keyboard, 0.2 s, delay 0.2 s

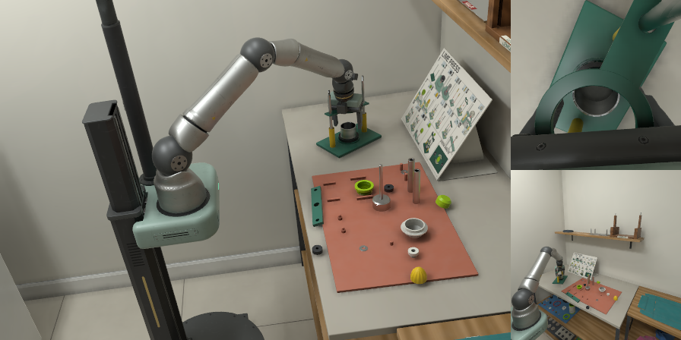R 198 1008 1810, 7 98 16, 90 1 -44, 78. Base. Camera 1086, -7 54 84, 99 13 0

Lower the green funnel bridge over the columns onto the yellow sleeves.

> f5 x9
